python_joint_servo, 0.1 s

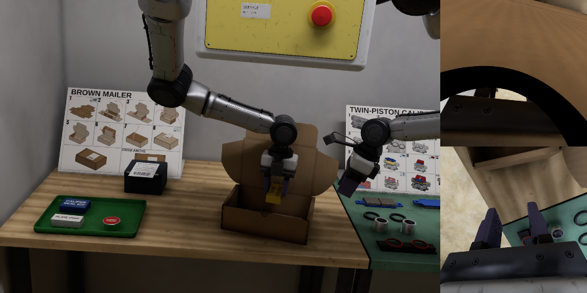R joints 18 54 -71 116 43 -53 -23, 278 -200 159, 4 34 -94, 99 -12 0, 40. L joints 40 13 -97 88 40 -76 80, 320 -17 112, 0 2 -100, -11 -99 -2, 39. Torso joints 662. Base. Camera -938 -27 664, 93 13 -33, 16 -99 6
right.servo_j([0.312, 0.942, -1.239, 2.018, 0.748, -0.918, -0.400])
right.gripper.move(0.040)
left.servo_j([0.704, 0.219, -1.689, 1.541, 0.703, -1.325, 1.389])
left.gripper.move(0.039)
torso.move(0.662)
base.move(0.000, 0.000, 0.000)

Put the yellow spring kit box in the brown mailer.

right.servo_j([0.311, 0.941, -1.239, 2.017, 0.748, -0.917, -0.400])
left.servo_j([0.682, 0.094, -1.689, 1.378, 0.701, -1.292, 1.367])
left.gripper.move(0.037)
